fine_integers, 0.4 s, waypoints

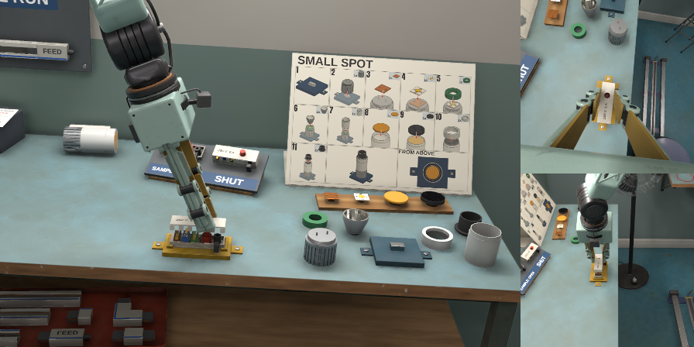R 518 648 77, 36 0 -93, 1 -100 0, 32. Camera 612 -471 688, 0 91 -42, 100 2 6
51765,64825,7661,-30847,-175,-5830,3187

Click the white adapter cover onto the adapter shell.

51763,64826,6061,-30900,-224,-5781,2582
